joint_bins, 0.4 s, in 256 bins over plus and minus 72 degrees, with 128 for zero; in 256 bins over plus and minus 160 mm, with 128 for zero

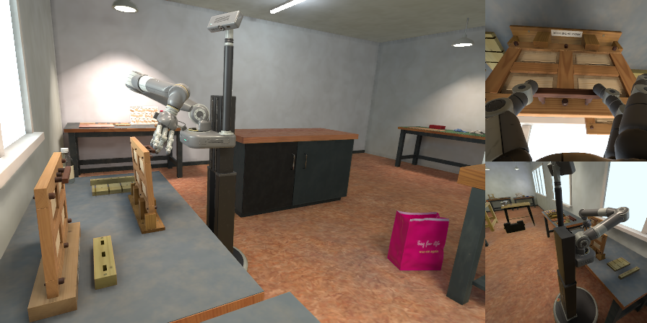R joints 11 65 98 130 127 -111 -116, 375 339 318, 42 3 -91, -4 100 1, 101, tips 0 -63 176, 30 121 160, 0 61 178, -30 122 160. Torso joints 898. Base. Camera 586 1704 567, -43 -87 -22, -90 43 5

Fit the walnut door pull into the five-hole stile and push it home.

129 131 129 125 128 125 125 170 128 128 128 128 127 129 128 128 128 128 129 127 128 128 128 128
